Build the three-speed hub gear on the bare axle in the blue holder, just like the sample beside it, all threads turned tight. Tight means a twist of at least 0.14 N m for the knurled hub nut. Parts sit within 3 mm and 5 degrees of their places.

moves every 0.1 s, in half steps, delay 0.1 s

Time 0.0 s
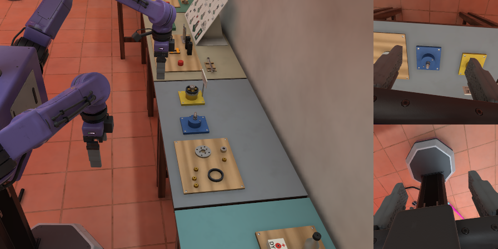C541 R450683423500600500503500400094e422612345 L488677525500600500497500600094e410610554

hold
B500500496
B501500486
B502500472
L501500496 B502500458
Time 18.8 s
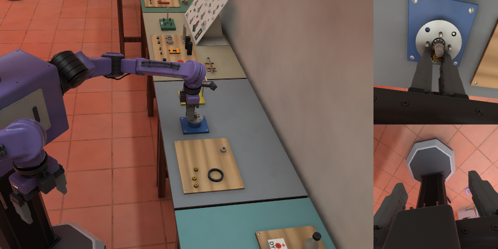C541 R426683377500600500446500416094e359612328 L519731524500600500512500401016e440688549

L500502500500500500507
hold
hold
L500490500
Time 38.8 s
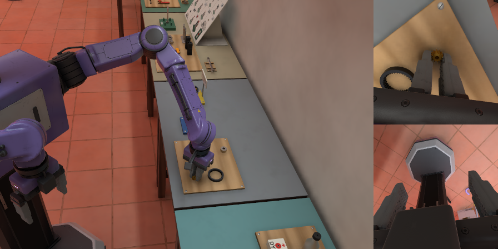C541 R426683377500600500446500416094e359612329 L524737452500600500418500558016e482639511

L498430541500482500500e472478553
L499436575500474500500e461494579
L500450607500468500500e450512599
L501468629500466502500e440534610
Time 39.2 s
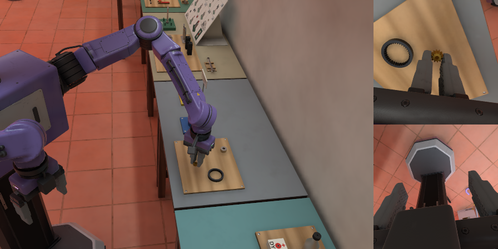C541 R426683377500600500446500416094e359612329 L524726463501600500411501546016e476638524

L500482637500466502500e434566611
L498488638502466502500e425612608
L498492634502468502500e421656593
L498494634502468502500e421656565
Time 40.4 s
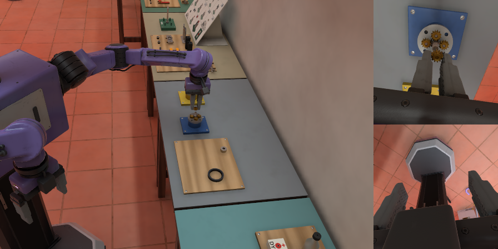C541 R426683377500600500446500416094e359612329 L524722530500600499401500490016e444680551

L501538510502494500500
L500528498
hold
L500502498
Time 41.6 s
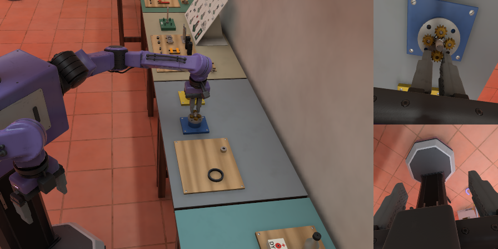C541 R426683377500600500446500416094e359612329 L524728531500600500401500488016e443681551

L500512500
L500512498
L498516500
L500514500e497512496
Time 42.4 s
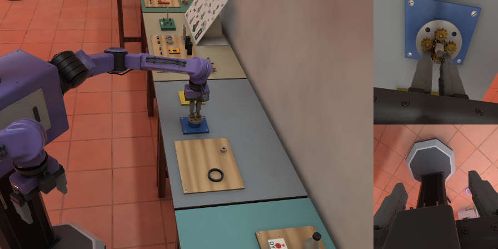C541 R426683377500600500446500416094e359612329 L524731531500600500401500488016e443683550

hold
L500502500500500500510
L500502500500500500507
L500498500
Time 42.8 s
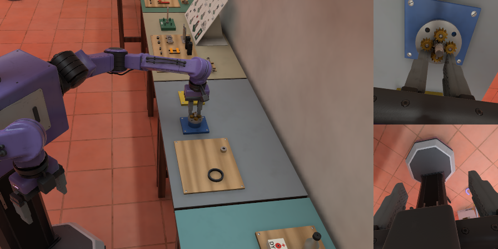C541 R426683377500600500446500416094e359612329 L524731531500600500401500488026e443683550

L500480500
L500462500
L500446498
L500444490500498500540
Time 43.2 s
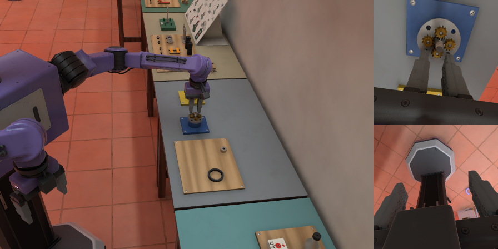C541 R426683377500600500446500416094e359612329 L524726531500600500401500488023e443681551

L507456465500494500540
L515476437500492500532e534468495
L522496406500490500500e549456489
L527508385500488500500e560438483
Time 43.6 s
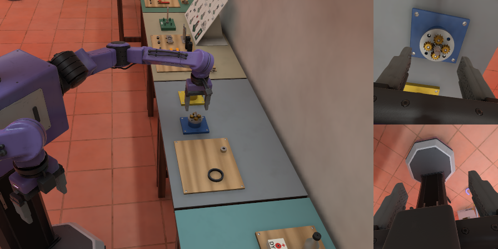C541 R425683377500600500446500416094e359612329 L526720521500600500401500484069e448675550

L530514374500486500500
L530516374498486500500
L524514391498488500500e570390453
L519512414498490498500e557396449
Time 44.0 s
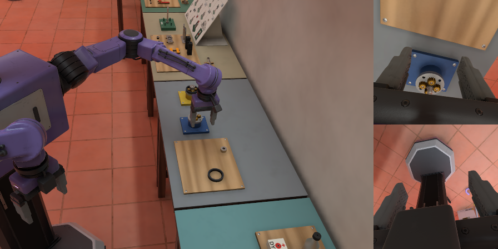C541 R426683377500600500446500416094e359612329 L531723502499600501403500476069e458663547

L516508431498492498500
L518508433498492498500
L521510412498490498500
L526516389500488498500e562424386
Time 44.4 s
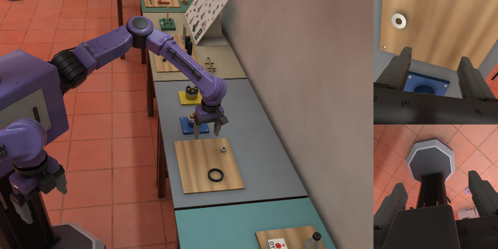C541 R426683377500600500446500416094e359612329 L534724489499600500404500471069e468645537

L529518372500486498500e562432363
L531520372500486498500e555450356
L529524380498488498500e543478368
L523528399498490498500e531494386
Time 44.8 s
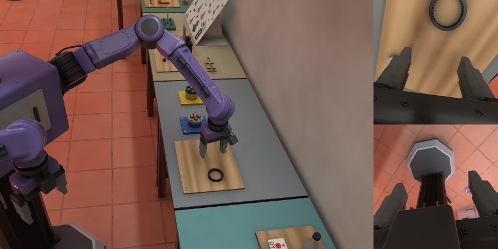C541 R426683377500600500446500416094e359612329 L539728467500600501407500463069e479634514

L514532431498492498500e519502414
L508528460e511502442
L506518483e504502471
Le502502490
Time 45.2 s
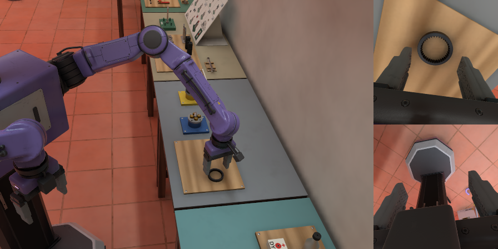C541 R426683377500600500446500416094e359612329 L542733455500600501409500459069e484633496

hold
hold
hold
L500516500e502502488
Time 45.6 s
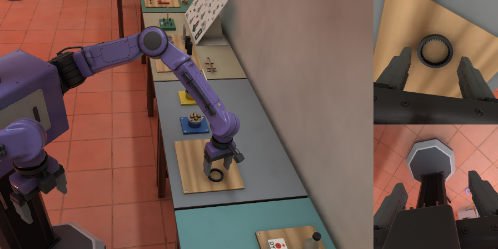C541 R426683377500600500446500416094e359612329 L542734455500600500409500459069e484633496

L500530500e505506477
L500540502e505508469
L502536500e504508471
L502522502e503506481
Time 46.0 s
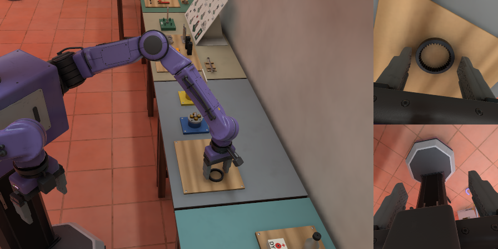C541 R426683377500600500446500416094e359612329 L542739455500600500409500459069e485634493

L500510500e501502492
Le500500498
L498500500500500500480
L500498500
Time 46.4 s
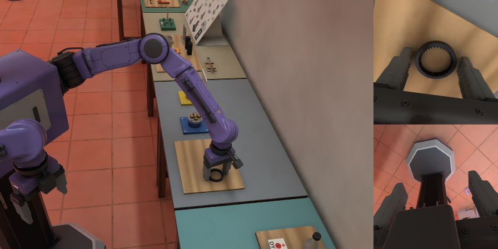C541 R426683377500600500446500416094e359612329 L542741456500600500409500459069e485635490

hold
hold
hold
hold
hold
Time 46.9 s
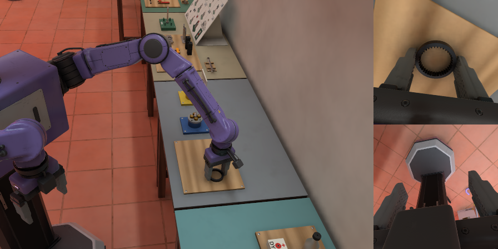C541 R426683377500600500446500416094e359612329 L542741456500600500409500459057e485635490

hold
L500482500500500500490e495484495
L498464500e489468492
L496440511500498500500e481448493
L492430527500496500500e473438498
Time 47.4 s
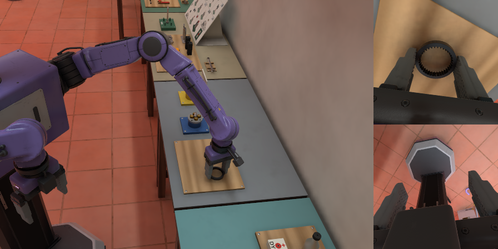C541 R426683377500600500446500416094e359612329 L542736456500600500409500459057e483630489

L484432557500494500500e467430507
L479446586500494502500e463434524
L474462609500492502500e465448548
L471476620500492502500e467462566
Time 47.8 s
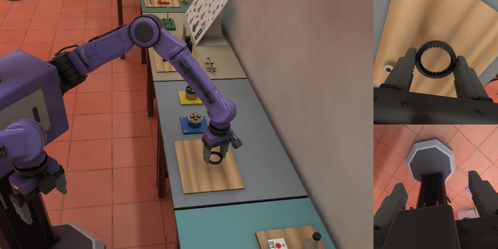C541 R426683377500600500446500416094e359612329 L540726466501600500410501456057e479621491

L470486624500492502500e467470574
L468488624500492502500e467476574
L468488624502492500500e464480572
L468490624502492500500e464480558
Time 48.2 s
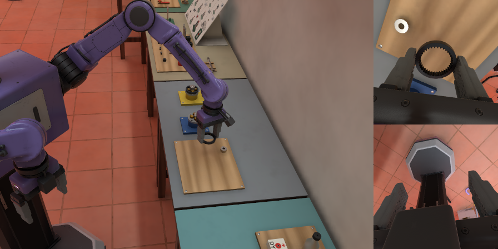C541 R426683377500600500446500416094e359612329 L534722490500600499413500451057e471614506

L468490624502492502500e466480544
L468490624500492502500e470480529
L470490620500494502500e474484526
L472494609500494500500e481490519
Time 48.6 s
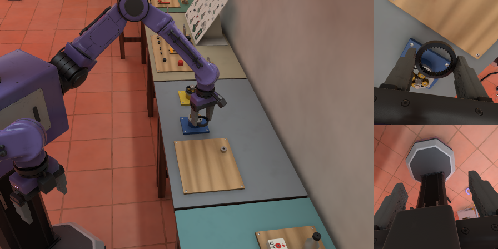C541 R426683377500600500446500416094e359612329 L529721510500600499415500447057e466611512

L479508586502494500500
L485524561
L493536533
L498536514
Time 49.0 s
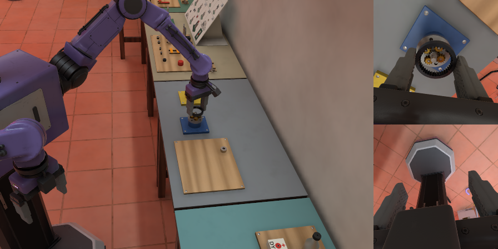C541 R425683377500600500446500416094e359612329 L525723524500600500417500445057e464610516

L501524504
hold
hold
L498498498
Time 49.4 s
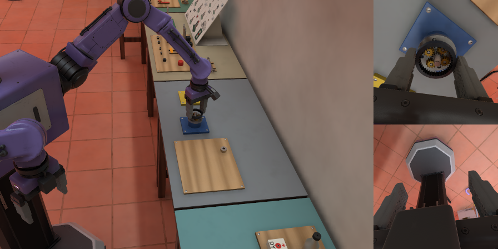C541 R426683377500600500446500416094e359612329 L525727525500600500417500445057e466613517

hold
L500500498
L500502498500498500500
L500504498
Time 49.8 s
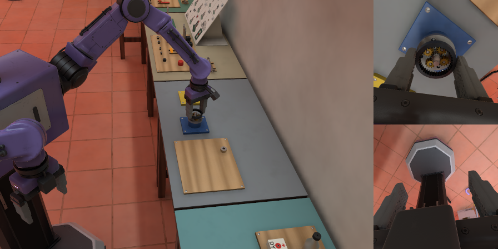C541 R426683377500600500446500416094e359612329 L525727525500600500417500445057e466613517

L500506498
L500508500
L500510500
L500512500
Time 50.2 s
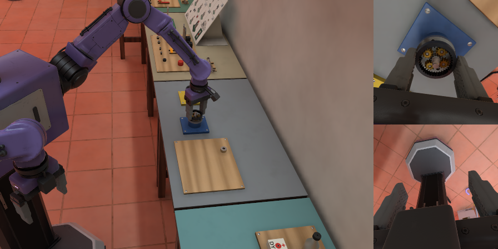C541 R426683377500600500446500416094e359612329 L525729525500600500417500444057e467614517

L500512500
L500510500
L498506500
hold
